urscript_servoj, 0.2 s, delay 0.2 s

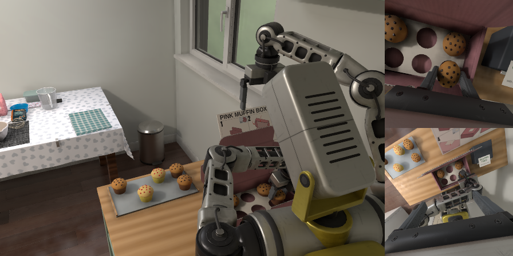R joints 147 -1 -130 50 -25 105 -141, 440 -36 1327, 0 0 -100, 0 -100 0, 110. L joints 92 -15 -101 72 79 -82 100, 429 -143 956, 27 5 -96, 19 -98 0, 50. Torso joints 446. Base. Camera -343 373 1711, 85 -21 -48, -23 -97 0
servoj([2.5711, -0.0214, -2.2663, 0.8784, -0.4314, 1.8333, -2.4655]) # right
rq_move(0) # right
servoj([1.6048, -0.2554, -1.7618, 1.2559, 1.3861, -1.4315, 1.7391]) # left
rq_move(139) # left
set_torso([0.446])
set_base([0.000, 0.000, 0.0000])

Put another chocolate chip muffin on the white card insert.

servoj([2.5739, -0.0133, -2.2671, 0.9053, -0.4318, 1.8149, -2.4596]) # right
servoj([1.5475, -0.2722, -1.8285, 1.2273, 1.3519, -1.3666, 1.7514]) # left
rq_move(145) # left
set_torso([0.451])
set_base([0.000, 0.000, 0.0003])
